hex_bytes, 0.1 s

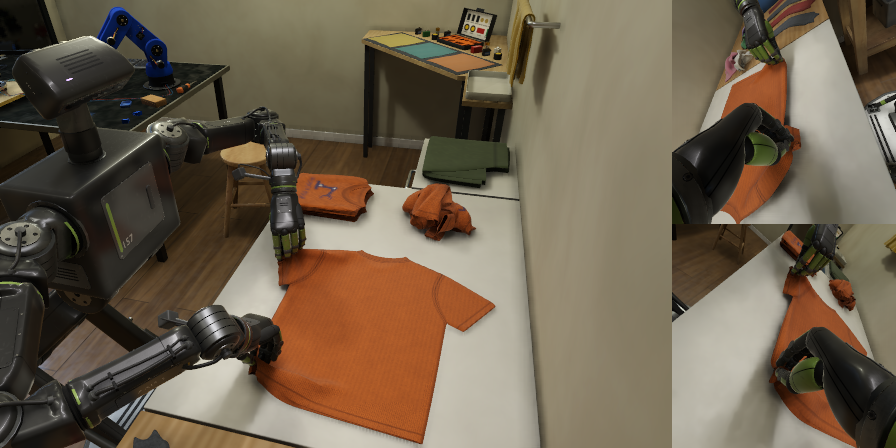R -172 734 633, 1 100 4, 33 -4 94, 0, tips 15 44 122, 20 58 125, 3 56 125, -12 53 122, -27 55 109. L -141 706 935, -1 100 -1, -12 0 99, 0, tips 17 -53 120, 23 -58 127, 4 -52 125, -12 -47 122, -28 -49 109. Base. Camera 776, -1 56 83, 100 2 0

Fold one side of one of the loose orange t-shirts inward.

7FA8027F3800800800FFF8008008008008008008008008008008008008008008007EE7F77E6800800800FFF800800800800800800800800800800800800800800800800800800
